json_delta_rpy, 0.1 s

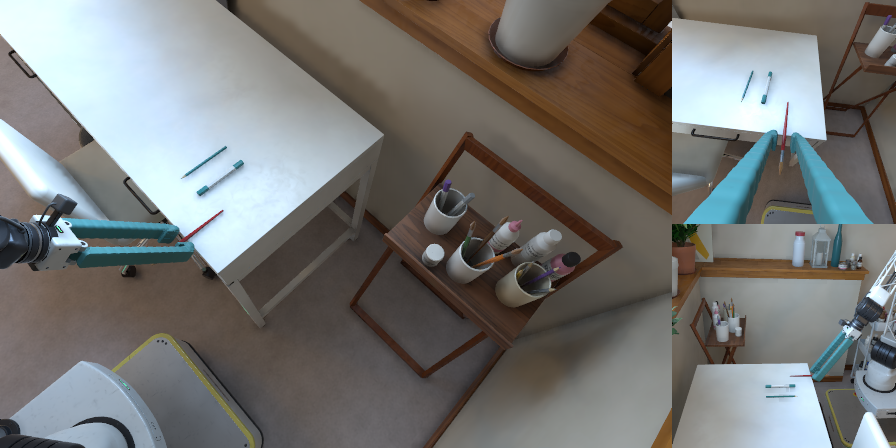R 535 201 24, 50 0 -86, 0 -100 0, 34. Camera 536 -279 873, 33 27 -91, 70 -71 5

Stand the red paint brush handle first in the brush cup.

{"arm": {"position": {"x": 0.3, "y": -0.1, "z": -2.5}}}
